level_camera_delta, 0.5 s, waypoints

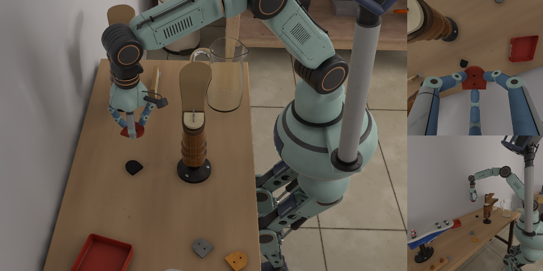R -171 861 815, -1 100 0, -80 -1 -60, 36, tips 0 -26 146, 22 13 146, -23 13 146. Base. Camera 1144, 1 74 67, 100 -1 0

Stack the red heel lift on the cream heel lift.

R598444541499600499485t500504499i494497498m506497498 B500500500
